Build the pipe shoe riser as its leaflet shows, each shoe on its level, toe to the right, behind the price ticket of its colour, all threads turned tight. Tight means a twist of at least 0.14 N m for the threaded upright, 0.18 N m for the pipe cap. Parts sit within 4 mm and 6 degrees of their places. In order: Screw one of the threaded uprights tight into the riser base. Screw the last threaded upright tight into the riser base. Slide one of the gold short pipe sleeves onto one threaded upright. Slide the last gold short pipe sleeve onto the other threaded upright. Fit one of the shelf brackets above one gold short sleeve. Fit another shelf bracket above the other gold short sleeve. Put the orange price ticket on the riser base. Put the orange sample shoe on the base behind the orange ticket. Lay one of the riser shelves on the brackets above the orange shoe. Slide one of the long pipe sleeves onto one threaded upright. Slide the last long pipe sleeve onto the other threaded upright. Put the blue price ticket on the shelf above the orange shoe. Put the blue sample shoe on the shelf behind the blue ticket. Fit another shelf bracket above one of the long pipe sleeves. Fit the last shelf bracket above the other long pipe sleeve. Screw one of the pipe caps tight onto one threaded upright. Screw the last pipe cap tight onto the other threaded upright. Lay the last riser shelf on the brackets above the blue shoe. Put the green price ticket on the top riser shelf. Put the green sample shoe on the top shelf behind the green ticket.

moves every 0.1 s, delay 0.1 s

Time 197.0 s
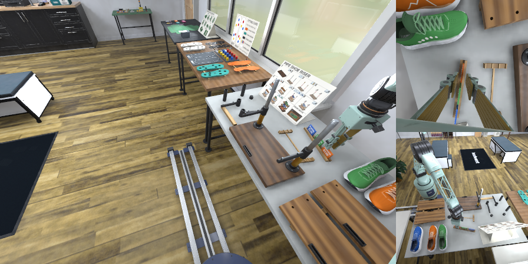C547 R683657373500600499400500499026e628490306 E537548

R500517500
R500512500
hold
hold
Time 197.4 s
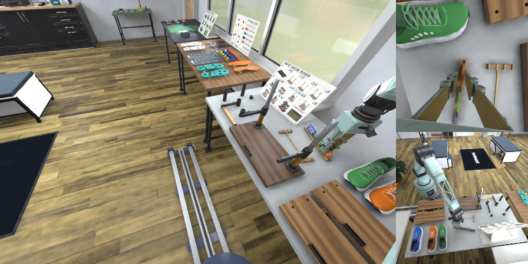C547 R683664373500600499400500499026e631495310 E537548

hold
R500500500500500500474
hold
hold
hold
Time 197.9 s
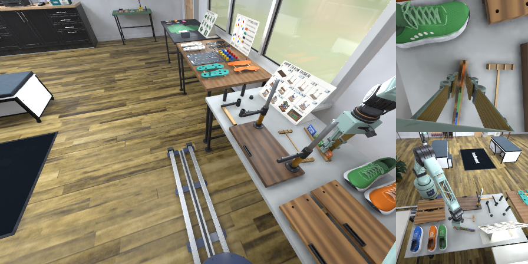C547 R683664373500600499400500499026e631495310 E537548

hold
hold
hold
hold
